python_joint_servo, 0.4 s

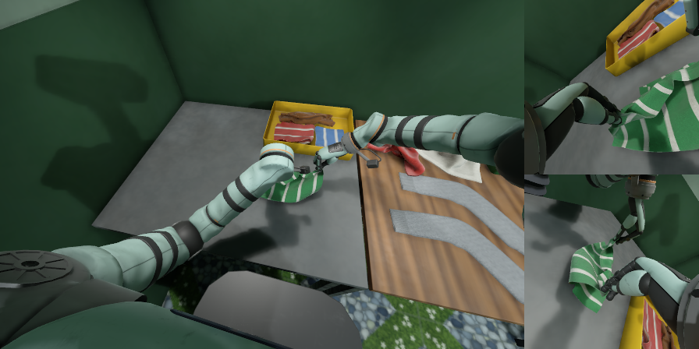R joints 93 34 -117 61 -22 54 67, 544 -62 867, -1 9 -100, -14 99 9, 0, tips 11 49 101, 18 39 104, 4 33 100. L joints 32 7 -30 106 38 -138 113, 477 97 875, 0 0 -100, -88 -48 0, 0, tips 11 -34 106, 17 -44 106, 2 -40 106. Torso joints 265. Base. Head 14 49. Camera 122 19 1382, 56 16 -81, 25 -97 -3
right.servo_j([1.630, 0.589, -2.037, 1.058, -0.387, 0.950, 1.162])
right.gripper.move(0.000)
right.move_thumb(0.011, 0.049, 0.101)
right.move_index(0.018, 0.039, 0.104)
right.move_middle(0.004, 0.033, 0.100)
left.servo_j([0.565, 0.127, -0.529, 1.858, 0.670, -2.417, 1.973])
left.gripper.move(0.000)
left.move_thumb(0.011, -0.034, 0.106)
left.move_index(0.017, -0.044, 0.106)
left.move_middle(0.002, -0.040, 0.106)
torso.move(0.265)
base.move(0.000, 0.000, 0.000)
head.move(0.250, 0.848)

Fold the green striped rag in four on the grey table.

right.servo_j([1.689, 0.664, -2.016, 1.132, -0.370, 0.961, 1.189])
right.move_thumb(0.018, 0.074, 0.084)
right.move_index(0.015, 0.018, 0.092)
right.move_middle(0.004, 0.030, 0.099)
left.servo_j([0.636, 0.115, -0.405, 1.863, 0.750, -2.530, 1.945])
left.move_thumb(0.014, -0.057, 0.097)
left.move_index(0.016, -0.028, 0.099)
left.move_middle(0.004, -0.033, 0.102)
head.move(0.248, 0.848)
